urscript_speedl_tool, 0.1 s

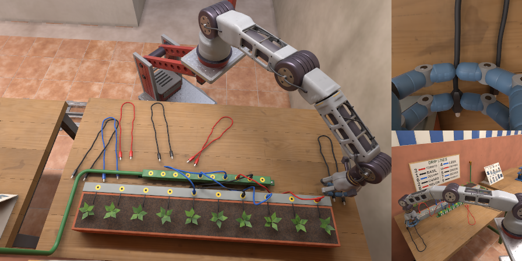R 549 910 245, 0 100 -1, 99 0 -10, 0, tips 18 -8 130, 18 7 131, -18 11 130, -18 -12 130. Base. Camera 939, 1 87 49, 100 -1 0

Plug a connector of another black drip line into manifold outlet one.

speedl(in_tool([0.052, -0.055, -0.132, 0.00, 0.00, 0.00]), a=5)
rq_move(255)
set_thumb([0.000, 0.000, 0.000])
set_index([0.000, -0.010, -0.005])
set_middle([0.000, -0.010, -0.009])
set_ring([0.000, 0.011, -0.009])
set_base([0.000, 0.000, 0.00])
